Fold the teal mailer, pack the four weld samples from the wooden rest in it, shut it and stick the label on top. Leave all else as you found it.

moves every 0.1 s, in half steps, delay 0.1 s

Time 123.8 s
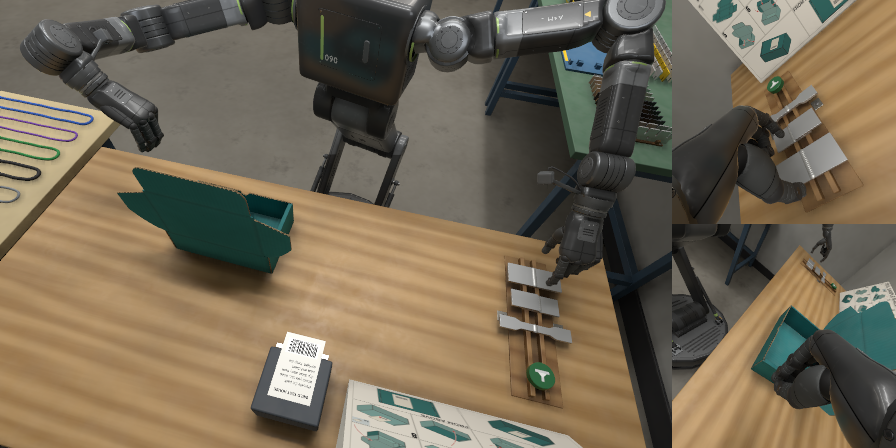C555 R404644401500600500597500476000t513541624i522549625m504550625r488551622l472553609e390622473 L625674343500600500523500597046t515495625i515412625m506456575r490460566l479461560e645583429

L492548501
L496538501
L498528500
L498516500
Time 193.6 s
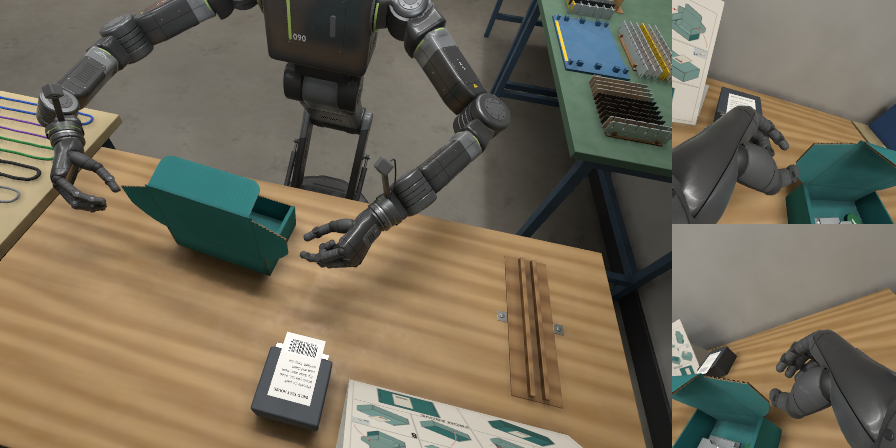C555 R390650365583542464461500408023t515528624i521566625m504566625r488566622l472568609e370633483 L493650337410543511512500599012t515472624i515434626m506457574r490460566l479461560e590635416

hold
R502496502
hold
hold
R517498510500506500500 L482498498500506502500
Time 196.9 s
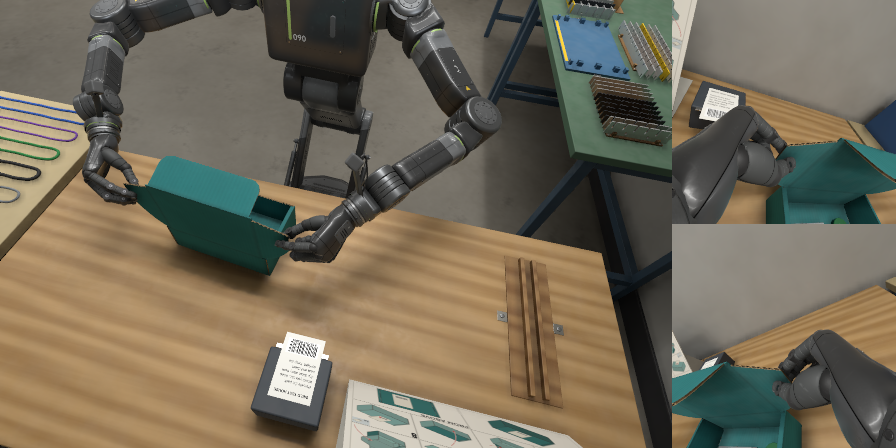C555 R403650367576543451446500416000t515539624i520552625m505553625r487553622l472549610e365625488 L481650340410542510511500599000t515461624i517449625m506457568r490460560l479461554e585635413

R510500515502520498500e500528518 L502498518500480500500
R512500513502522498500e504540516 L500498518500480500500i504521490m500500497r500499498l500499498
R514500512500526498500 L499498520500476500500
R518500518500532500500 L497498527500470500500
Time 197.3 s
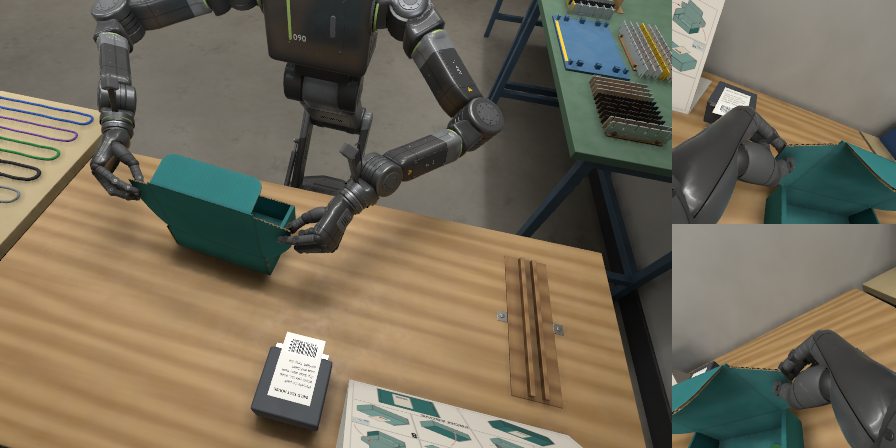C555 R404650369569543442435500424000t515539624i520551625m505553625r487554623l472549610e365627492 L481650342410543497497500600000t515461624i517449625m507457565r490459558l479460552e587638415

R523500521500538500500 L494498533500464500500m500499499r499499499l500499499
R529498520500540498500 L491498536500460502500
R533498518500540498500 L485498536498460502500e451556514
R538498515500540498500 L477498537498460502500t503483493m500499499r500499499e443548508
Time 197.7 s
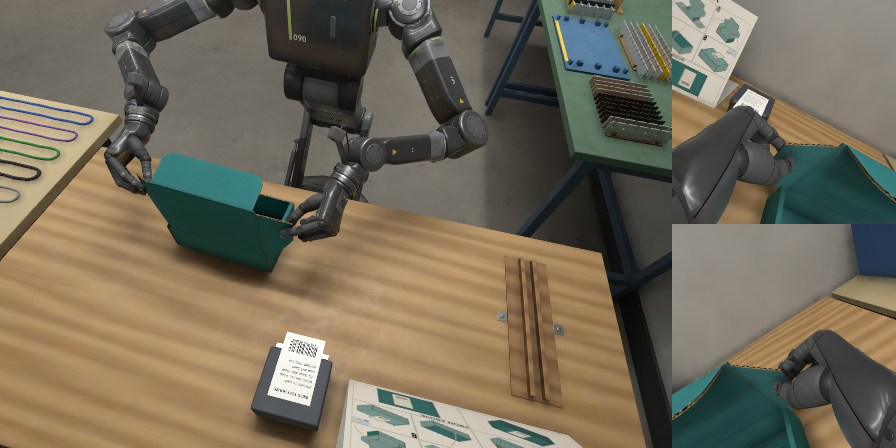C555 R407650373552543426419499442000t515540624i520552625m505553625r487554622l472549610e368638493 L482650347413543475473500596000t514460623i517448625m506456563r490458557l478459551e583650420

R544498512500538498500 L471498538500462500500e430544505
R548498510500536498500 L467498539500464500500e420540503
R549498506500532498500 L466498535500468500500
R545498502500524498500 L467498527500476502500
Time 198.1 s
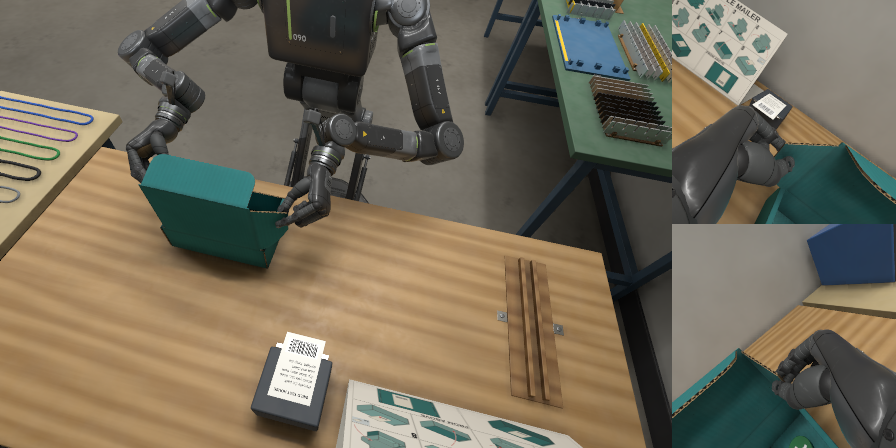C555 R412650375531542415406499466000t516539624i520554626m505552624r488549621l472549610e375647485 L478650352423542452447500585000t514460623i517448626m506455562r490457556l478459551e571659421

R540500497500516498500 L468498518500484500500
R534500496502514500500t499519492i500485494 L470500516500486500500
R528500496502510500500 L476500515502488500500
R522500497i500486495m500496499 L483500510
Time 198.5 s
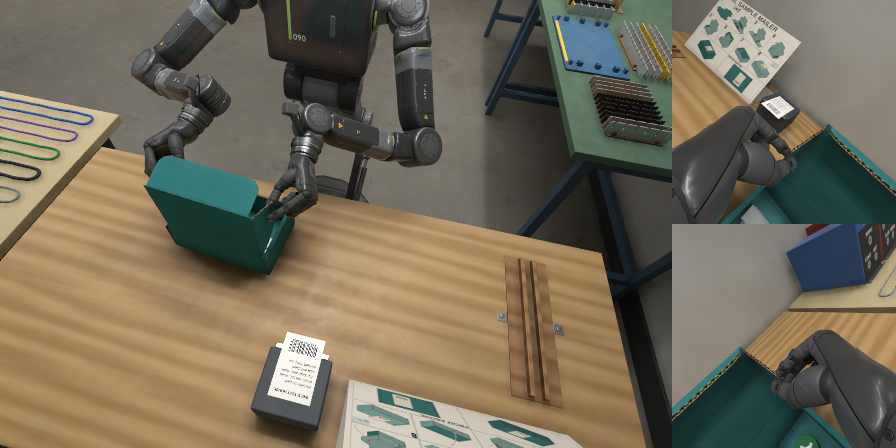C555 R418649375517542411402499481000t517539624i520555626m505553624r488549620l472549610e384653476 L473650356431542441435501576000t516462624i517448625m506455562r490457556l478459551e559663422

hold
hold
hold
R504500503500490498500t498511496i499491497m500497499 L499500504500512500500t500488496i502514495
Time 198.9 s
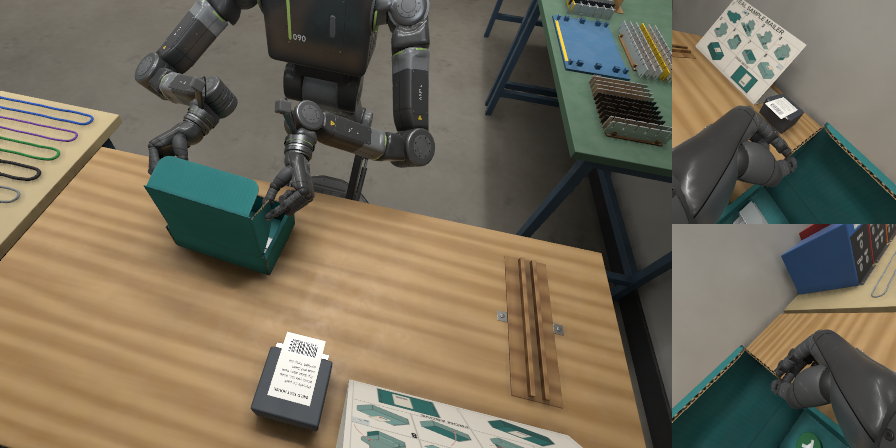C555 R419650374514542410401499485000t517540624i521556627m504554625r488549620l472549610e386654474 L473650356434542438432500573000t517462624i517448626m506455562r490457556l478459551e556663422

R495500509502482498500t500502500i500498500m500499500 L508500503500520500500t500498499i500502499
R482500515502474500500t500499500i500501500m500501500r500501500l500501500e452474551 L524500499500528500500t500501500i500499500e566486499
R470500516502468500500t500499500i500501500m500502500r500502500l500502500e442464566 L533500494502532500500t500501500i500499500e583478501
R458500522500464500500t500498500i500503500m500503500r500503500l500503500e436452581 L547500490502536500500t500502500i500499500e600470505
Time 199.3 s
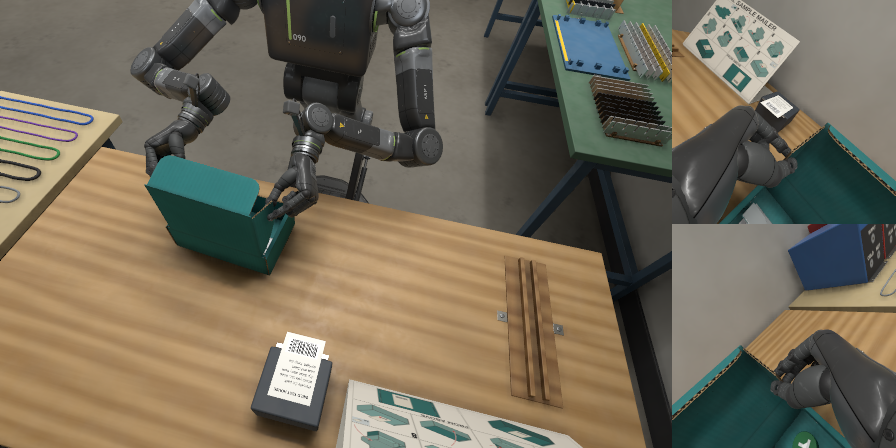C555 R417650376522542412403500475002t517538625i521557627m504554626r488549620l472549610e381652479 L475650356428542445439500580000t517463624i516446626m506455562r490457556l478459551e563662422

R449498525500462500500t500501500i500499500m500499500r500499500l500499500 L557498486500540500500t500500499i500501500e608460512
R440498522500460500500t500497500i500503500m500503500r500503500l500504500 L560498480500540500500t500504500i500496499m500500501r500500501e608448512
R435498513502458500500t499491500i500510500m500508500r500511500l499513500 L559498470500542500500t500510500i499488499m500500502r500503503l501502503
R434500501502458500500t499485500i500513499m500515500r500519501l499520500 L555500458500542500500t499515501i499482500m500502507r500502506l501502505
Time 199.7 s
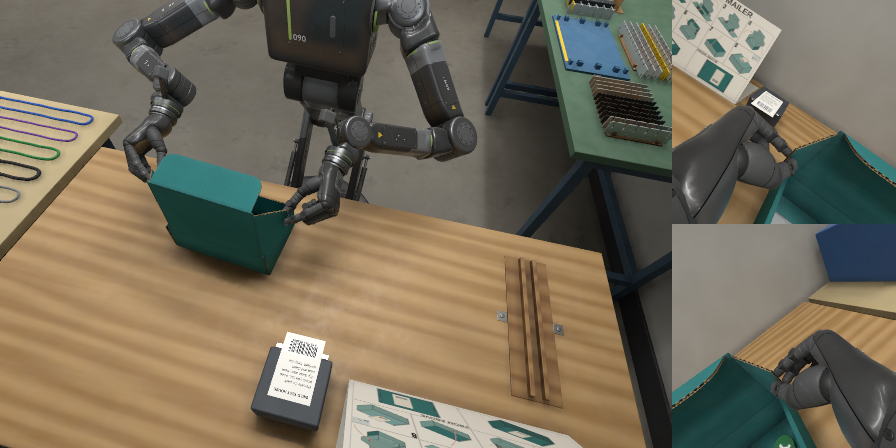C555 R409650380544542421413499451004t517538625i521558627m504556626r488550621l472551610e368641496 L484650354416542465462500593000t517464624i516445626m506455562r490457556l478459551e584655424

R434498491500460500500t498499500i500498499m500501500r500505501l500506500 L548498451500540500500t499502500i499497500m500503507l500501504
R449496483498470498500t499499500i500498499m500501500r500504501l501504499 L528498454500532500500t499503500i500498500m500501507r500500503l500501502
R469494476500478498500t499496500i500503499m500504500r500505500l501506499 L509496460500522500500t499505500i500496500m500499504r500500502l500500502
R484498472500482500500t500487499i500513499m500513499r500510500l499513500 L496498468500518500500t500513500i500487500m500499504r500500502e494444471
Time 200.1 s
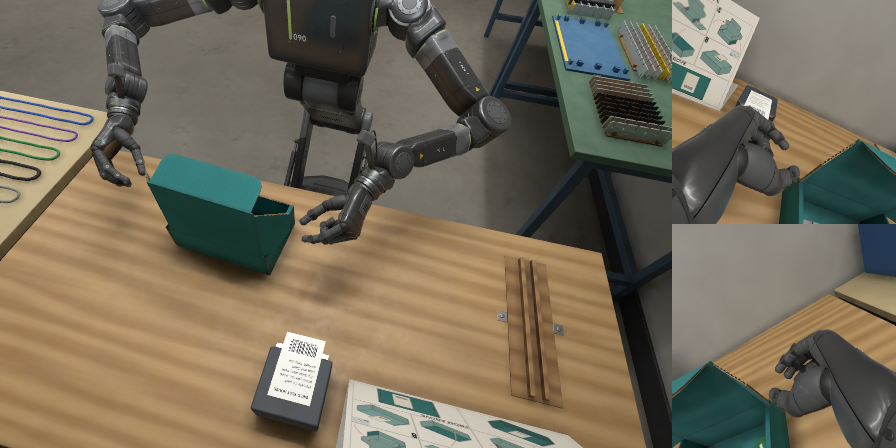C555 R397650379564542435429500430018t515530625i521563626m504563626r488562622l472564610e363628503 L493650346410542489488500599012t516473624i515435626m506457570r490460562l478461555e596640422

R488496471500482502500t500484500i500516500m500514500r500515500l500513500 L494498471500518500500t500513500i500486500r500500502
R489498475500484502500m500511500r500512500l501509500 L498496470500514500500t500508500r500500502l500500502
R489496479500488500500t500494500i500506500l501507500 L497498476500512500500i500496500m500500501r500500502
R489496481500492500500e505494473 L495498480500510500500r500500502
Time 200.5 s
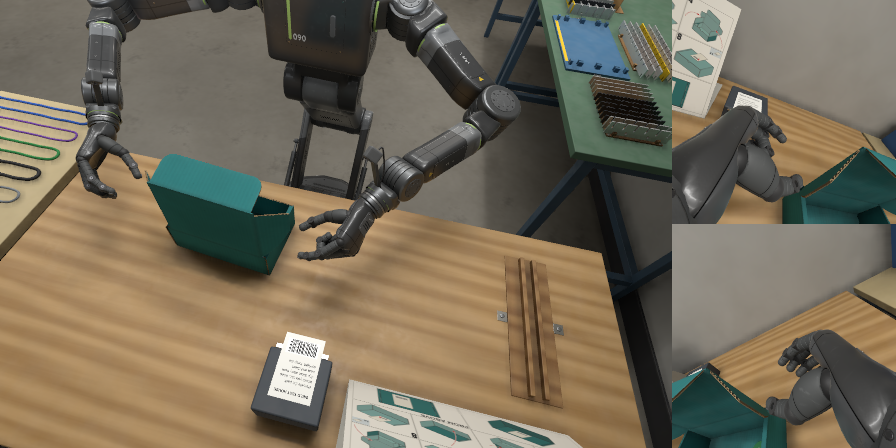C555 R394650374571542444438500421048t515515625i521578626m504578625r488577622l472579609e362619496 L491650340409542500500500600033t515486624i515421626m506457574r490460564l478461557e594630417

R493496481500492500500e507516477 L494496483500510498500l501500501
R495496480500490500500 L494498483500510498500l501500501
R496500482500490500500 L492498483500510500500
R496498482498490500500 L494498483500508500500
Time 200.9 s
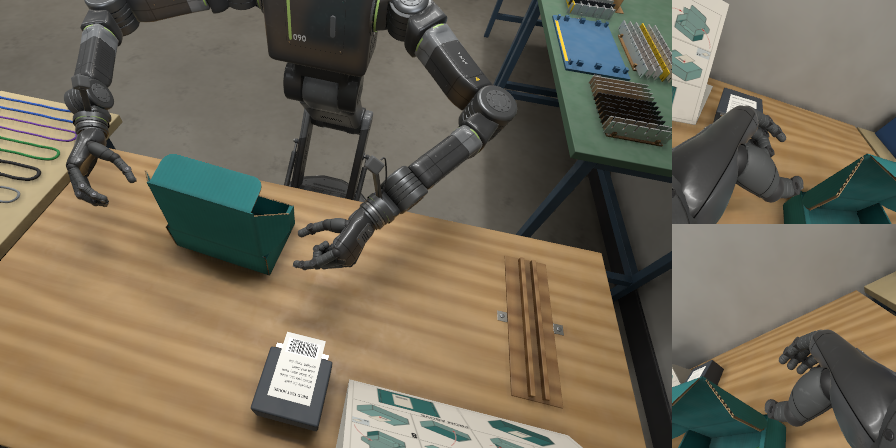C555 R393650369575542449443500418052t515514624i521580626m504580625r488580622l473583609e364621492 L490650336410543507507500600034t515487624i515420626m506456574r490460566l479461559e590629414

R496496486498492500500 L494496489500508500500
hold
L502498500
hold
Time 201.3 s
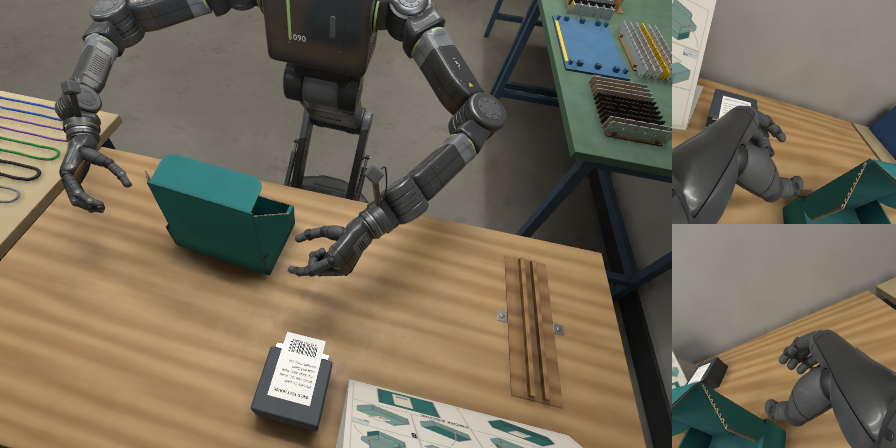C555 R392650366578542453448500415052t515514624i521580626m504580625r488580622l473583609e365626488 L489650333410542512513500599034t515487624i515420626m506456574r490460566l479461559e586632412

L502498502
hold
hold
L502498502
hold
